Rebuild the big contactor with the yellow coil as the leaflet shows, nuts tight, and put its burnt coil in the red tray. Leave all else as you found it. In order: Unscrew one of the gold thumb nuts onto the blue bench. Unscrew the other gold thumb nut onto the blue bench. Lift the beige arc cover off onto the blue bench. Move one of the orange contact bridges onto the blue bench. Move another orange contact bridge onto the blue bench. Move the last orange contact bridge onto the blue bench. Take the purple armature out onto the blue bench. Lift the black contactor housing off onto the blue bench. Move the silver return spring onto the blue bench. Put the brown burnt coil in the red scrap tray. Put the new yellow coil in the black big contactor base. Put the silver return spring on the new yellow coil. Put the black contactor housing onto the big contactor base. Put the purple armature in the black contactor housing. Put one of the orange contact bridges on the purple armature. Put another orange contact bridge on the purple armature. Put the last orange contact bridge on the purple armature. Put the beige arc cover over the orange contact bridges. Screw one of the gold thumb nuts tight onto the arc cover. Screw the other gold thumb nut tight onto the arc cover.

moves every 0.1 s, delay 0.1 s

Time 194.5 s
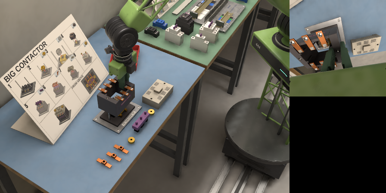C546 R479736490500600500553500585016e560598529

R500524500
R500518500
R500511499
R500503500
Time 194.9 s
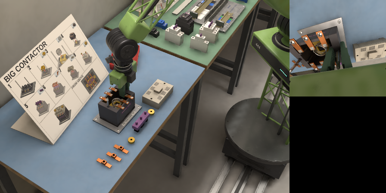C546 R479746490500600501553499585016e555603527

R500500500
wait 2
R500501500500500500510
R500501500500500500508
R500500500
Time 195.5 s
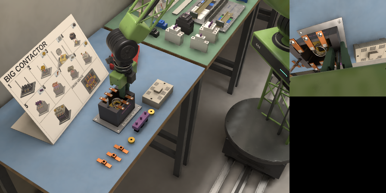C546 R479746490500600500553500585020e555604527

hold
R500493500
R500480500
R501465499
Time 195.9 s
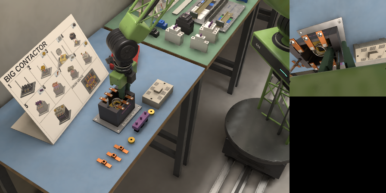C546 R479745490500600500553500585025e555603527

R501454498
R505457491
R512467482
R519486470500500500492
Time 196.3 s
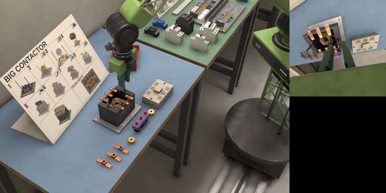C546 R480728488500600500553500585025e563596530

R524504463
R525520461
R522532465
R517538473
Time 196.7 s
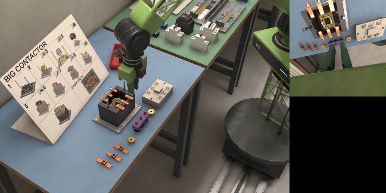C546 R489728473500600500553500585017e568595521

R512539481
R507532489
R503522495
R501512499
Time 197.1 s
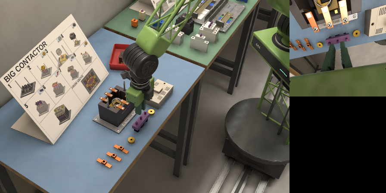C546 R495744465500600500553500585017e565602512

hold
hold
hold
hold
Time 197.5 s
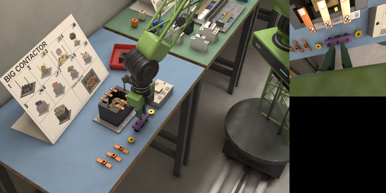C546 R495747464500600500553500585017e564604511

R500500500
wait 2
R500503500
R500506500
R500510500
R500512500
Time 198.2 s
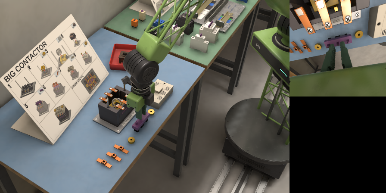C546 R495748464500600500553500585017e564604511

R500511500
R500508500
hold
R500501500
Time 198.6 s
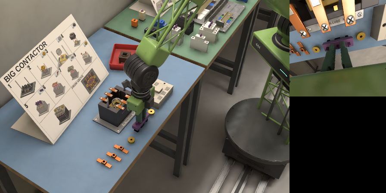C546 R495752464500600500553500585017e562606510

R500500500500500500484
hold
hold
hold
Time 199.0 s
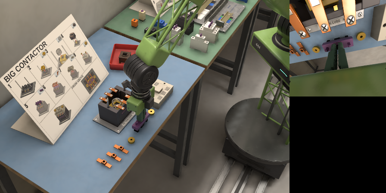C546 R495753464500600500553500585006e562607510

hold
hold
hold
hold
R500487501
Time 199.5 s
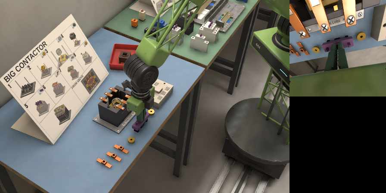C546 R495753464500600500553500585005e562607510

R499474501
R496460503
R491455505
R485453510
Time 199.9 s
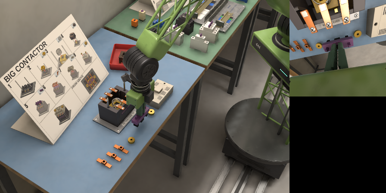C546 R494743465500600500553500585005e565602513

R478458514
R468472519
R463486523
R465500521
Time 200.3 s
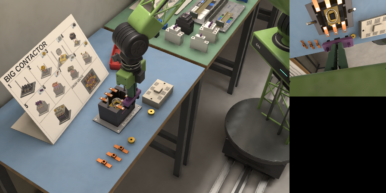C546 R485726471500600500553500585005e566597520

R472508517
R482510510
R492509505
R498505501
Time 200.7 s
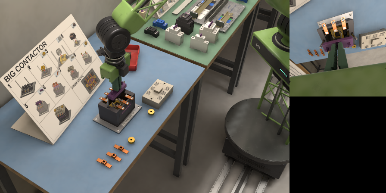C546 R473728478500600500553500585005e558602524

hold
hold
R500499500
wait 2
R500500500
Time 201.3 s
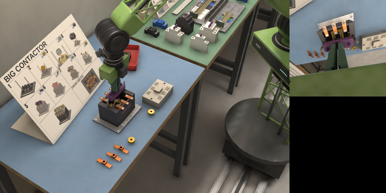C546 R472729479500600500553500585005e558603524

R500503500
R500510500
R500515500
R501515500
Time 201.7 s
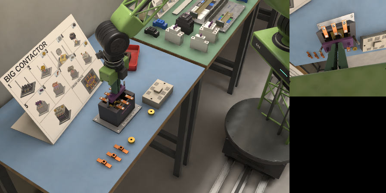C546 R472732479500600500553500585005e557603524

R501511500
R500508500
R500506500
R500503500
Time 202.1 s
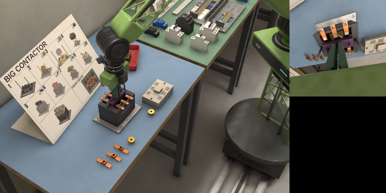C546 R472737479500600500553500585005e555606523

hold
hold
R500501500500500500510
hold
R500500500
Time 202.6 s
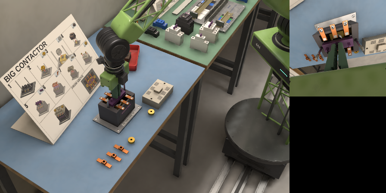C546 R472737479500600500553500585010e555606522

hold
R500492500500499500500
R500480499
R499471492500496500500
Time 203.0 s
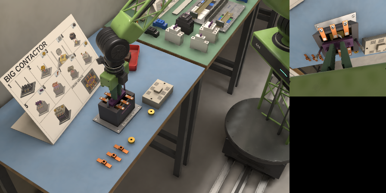C546 R472736478500600500553500585016e555606523

R497469481500490500500
R495476468500482500508
R494487457500474500500
R493501451500467500500
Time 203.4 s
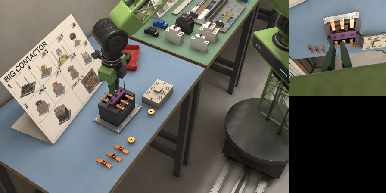C546 R471724471500600500539500592016e558604520

R493511451500463500500
R493515455500462500500
R493519458499461500500
R494523460499461500500
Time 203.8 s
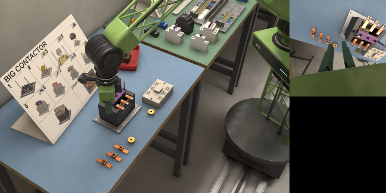C546 R468727450500600500488500599024e555615508

R494525460500461501500
R494530460500463501500
R495535461499466500500
R495538467499473500500
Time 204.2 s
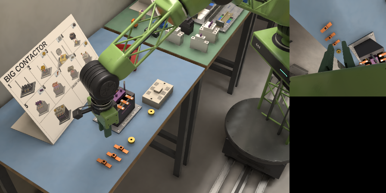C546 R465738433500600500435500576024e551629496

R496537476500482500500
R498530485500490500500
R499520493500495501500
R500510498
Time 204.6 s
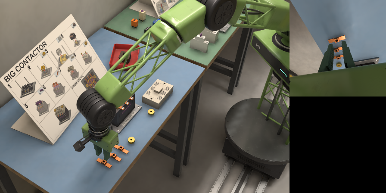C546 R464753422501600500416500554024e547644487

R500504500499500500500
hold
hold
hold
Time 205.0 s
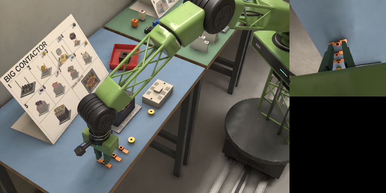C546 R463756421500600500415500553024e546646487

hold
hold
R501503500
R501506499501501500500
R500510499
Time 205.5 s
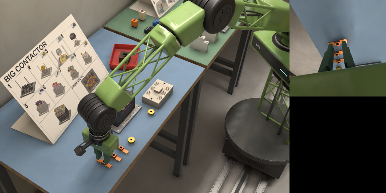C546 R463756422500600499415500553024e546645487

R500512500
R500508501
hold
hold
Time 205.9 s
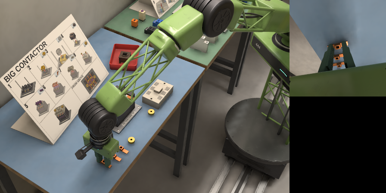C546 R464760421500600500416500554024e546648486

R500500500500500500484
hold
hold
hold
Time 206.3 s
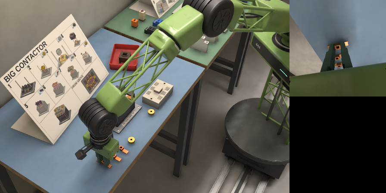C546 R464760421500600500416500553016e546648486

hold
hold
hold
hold
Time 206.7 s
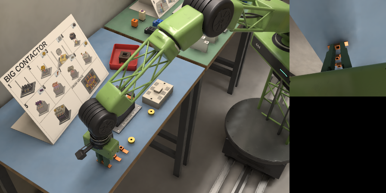C546 R464760421500600500416500553015e546648486

R500487504
R501473509
R502462520
R502461529
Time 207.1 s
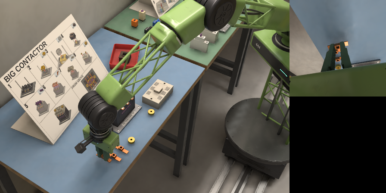C546 R464753424500600500416500553015e547644488

R503460537
R504462539
R503466542
R504468543
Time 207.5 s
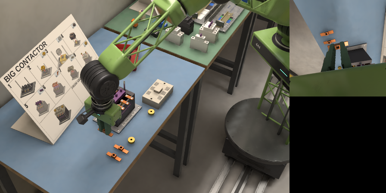C546 R465736440500600500415500553015e551627499

R504471546
R504475547
R503482547
R504491544
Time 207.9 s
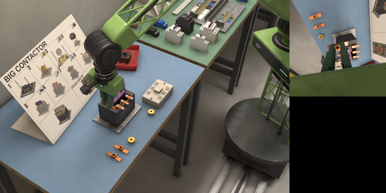C546 R467725460500600500415500553015e555612512

R503506533
R501517519
R500520508
R500515503500500500500
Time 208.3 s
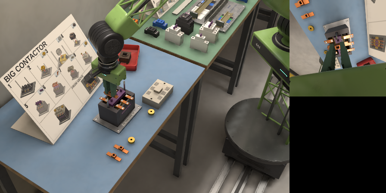C546 R468728472500600500416500553015e556606520

R501507500
hold
hold
hold
hold
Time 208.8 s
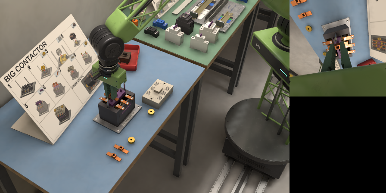C546 R468731472500600500416500554015e555608520

R500501500
R500502500
R500504500
R500506500
R500508500
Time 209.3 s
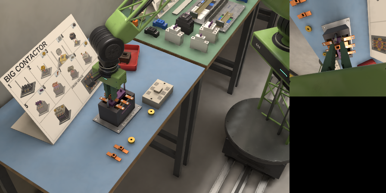C546 R468732472500600500416500554015e554608520

R500508500
R500508500
R500507500
R500505500
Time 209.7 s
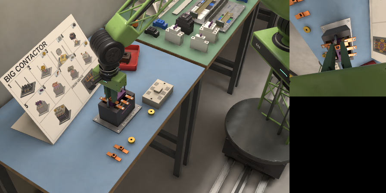C546 R468736472500600500416500554015e553609519

hold
hold
R500501500500500500510
R500500500500500500509
hold
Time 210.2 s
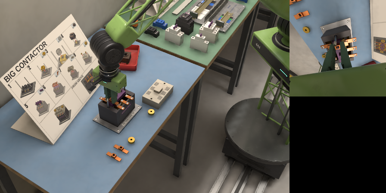C546 R468736472500600500416500553015e553610519

hold
R500494500
R500482500
R501474495
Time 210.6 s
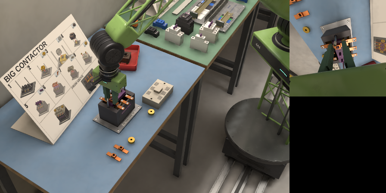C546 R468735472500600500416500554024e553609519

R501473486
R502481473
R503494461
R504508453
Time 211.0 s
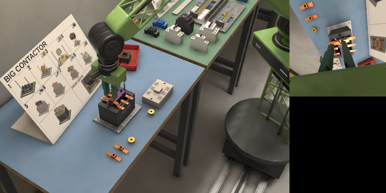C546 R469725466500600500416500553024e557607517

R504517452500499500500
R504524455
R503529458
R502533461
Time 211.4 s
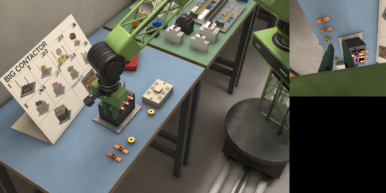C546 R470729449500600500415500553024e555616505

R503537465
R503538471
R501536480
R501528489
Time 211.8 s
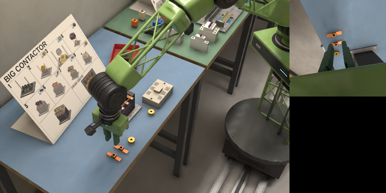C546 R471747431500600501415500553024e552630493

R501519495
R500509499
R500504500
hold
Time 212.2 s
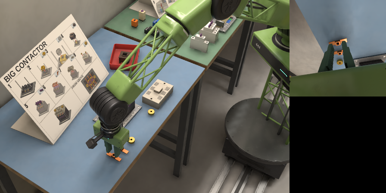C546 R471755428500600500415500553024e551635490

R500500500
hold
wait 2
R500503500
R500506500
